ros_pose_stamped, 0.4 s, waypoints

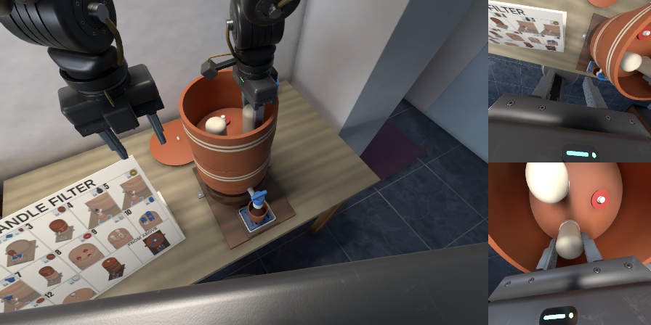R 500 -78 318, 0 0 -100, 96 28 0, 44. L 380 131 402, 0 0 -100, 36 -93 0, 54. Base. Head -7 57. Camera 119 -9 717, 54 -7 -84, -13 -99 0
right_pose: {position: {x: 0.5000, y: -0.0779, z: 0.3176}, orientation: {x: 0.601, y: 0.799, z: 0.001, w: 0.001}}
right_gripper: {position: 0.0445}
left_pose: {position: {x: 0.3799, y: 0.1308, z: 0.4021}, orientation: {x: 0.983, y: 0.185, z: -0.002, w: 0.002}}
left_gripper: {position: 0.0544}
base: {forward: 0.0000, left: 0.0000, turn_left: 0.000}
head: {pan: -0.131, tilt: 1.000}

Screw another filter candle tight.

right_pose: {position: {x: 0.5004, y: -0.0783, z: 0.3181}, orientation: {x: 0.909, y: 0.416, z: 0.000, w: 0.001}}
right_gripper: {position: 0.0385}
left_pose: {position: {x: 0.3800, y: 0.1301, z: 0.4019}, orientation: {x: 0.984, y: 0.180, z: -0.003, w: 0.001}}
base: {forward: 0.0001, left: 0.0000, turn_left: 0.000}
head: {pan: -0.121, tilt: 1.000}
